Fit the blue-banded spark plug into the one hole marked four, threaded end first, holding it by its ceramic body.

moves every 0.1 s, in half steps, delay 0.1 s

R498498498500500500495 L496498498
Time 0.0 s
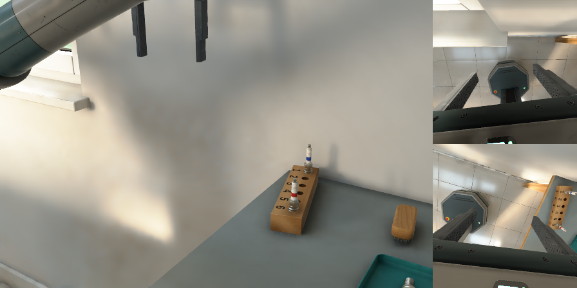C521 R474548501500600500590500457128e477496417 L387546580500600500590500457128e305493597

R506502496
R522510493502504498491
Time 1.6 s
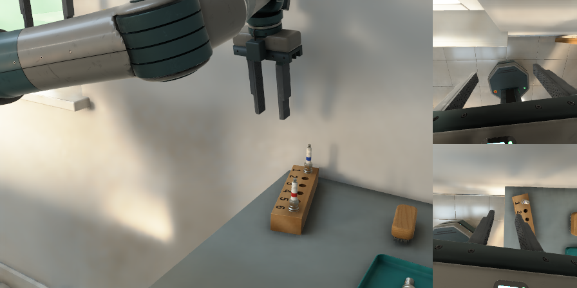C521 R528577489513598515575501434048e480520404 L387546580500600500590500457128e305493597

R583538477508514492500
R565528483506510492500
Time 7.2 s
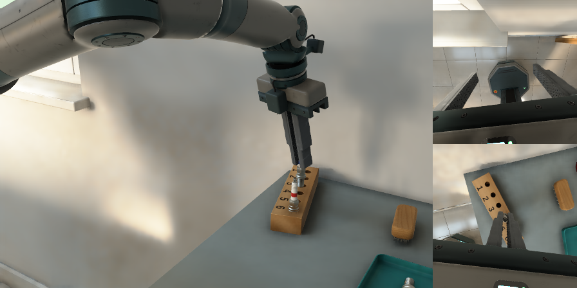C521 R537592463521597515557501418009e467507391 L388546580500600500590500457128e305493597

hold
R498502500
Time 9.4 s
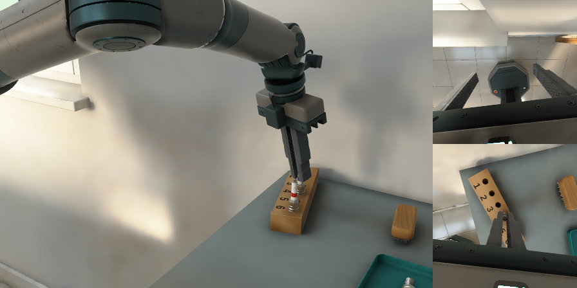C521 R537599462521597515556500417010e468509391 L387545580500600500590500457128e305493597

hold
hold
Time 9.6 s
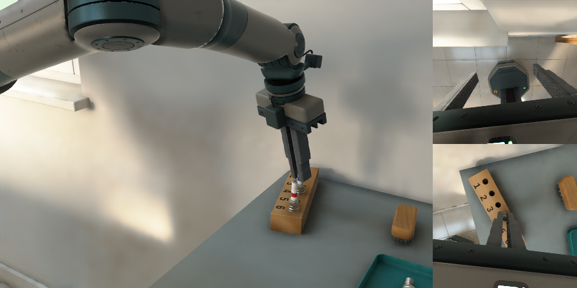C521 R537599462521596515556500417010e468509391 L387546580500600500590500457128e306493597

R498508500498500500522
R498500500
R496484498
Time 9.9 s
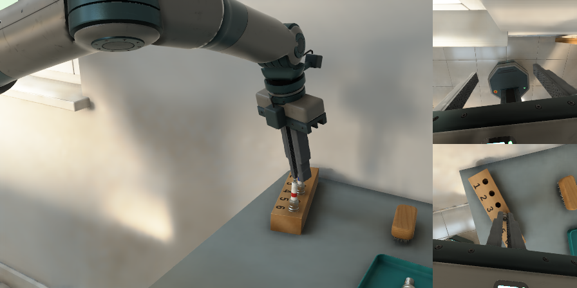C521 R537599462521597515556500417011e468509392 L387546580500600500590500457128e306493597

R492458496
R486438493
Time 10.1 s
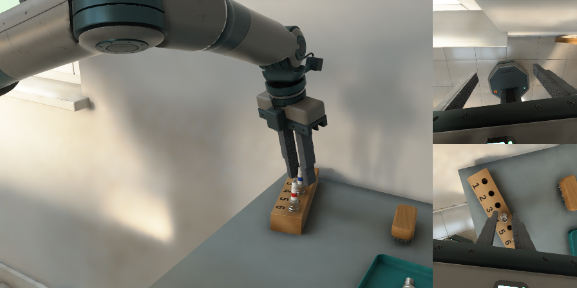C521 R537599462521597514556500417032e468508391 L388546580499600500590500457128e305493597

R486426493
R488412491
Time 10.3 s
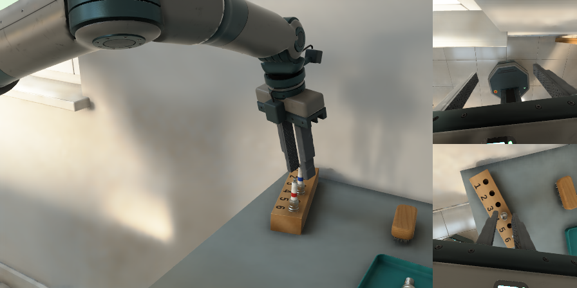C521 R536595462521597514556500417032e467507391 L388546580500600500590500457128e305493597

R488402493
R490398492
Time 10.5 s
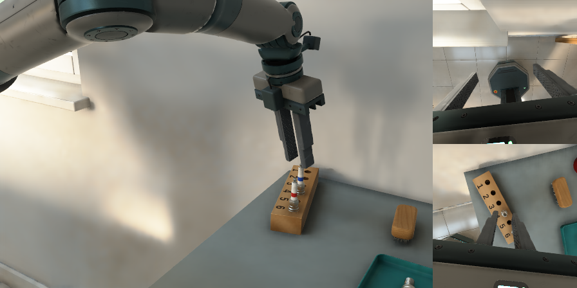C521 R535589461521597514556500417032e465505390 L387545580500600500590500457128e305493597

R488406494
R490424494
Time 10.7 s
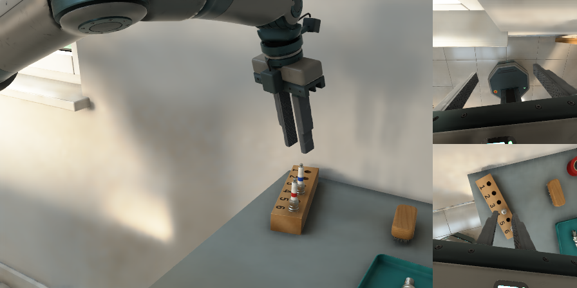C521 R535579461522597514556500417032e462502389 L387546580500600500590500457128e305493597

R492444496
R494466498
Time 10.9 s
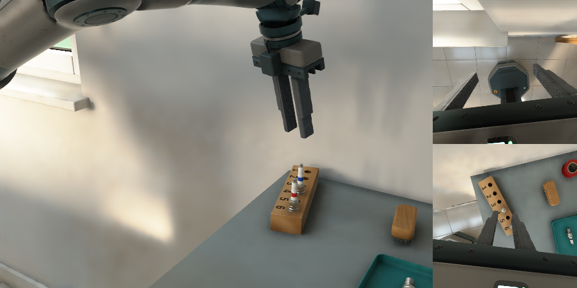C521 R534574460522597514556500417032e461501388 L387545580500600500590500457128e305493597

hold
hold
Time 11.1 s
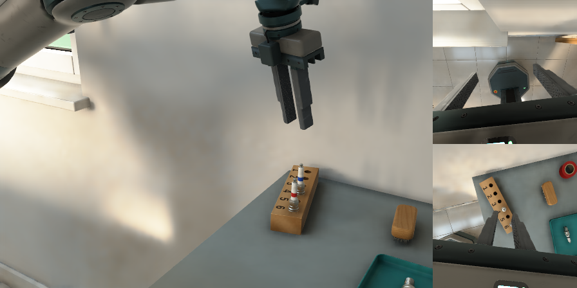C521 R534570460521597514556500417032e461500388 L387545580500600500590500457128e305493597

hold
R498496498
